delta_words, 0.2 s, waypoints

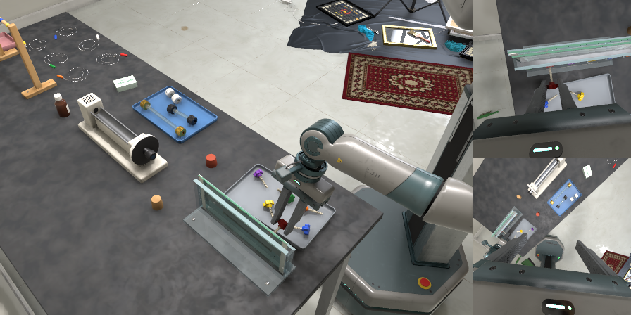R -48 305 970, 0 100 0, 12 0 99, 128. L 99 807 564, -25 96 -11, -71 -10 70, 29. Camera 888, -1 72 70, 100 1 0

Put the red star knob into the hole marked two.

R near 1 tipaway 0 L left 3 up 1 near 2 tipnear 17 cw 1 tipright 17 close 29
